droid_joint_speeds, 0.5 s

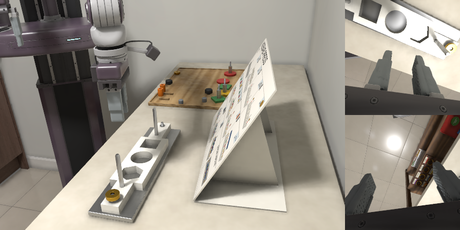R joints -16 3 11 126 0 41 16, 332 -111 310, 0 0 -100, 0 100 0, 94. L joints -3 52 17 59 0 52 -105, 578 158 171, -1 0 -100, 95 -31 -1, 35. Torso joints 839. Base. Camera 1248 115 465, -88 22 -42, 27 96 -6

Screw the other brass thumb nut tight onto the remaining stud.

[0.02, 0.02, 0.00, -0.02, 0.01, 0.00, -0.02, 0.00, 0.00, 0.03, -0.01, -0.03, 0.00, 0.02, 0.01, 0.62, 0.000, -0.178, 0.122, -0.091]
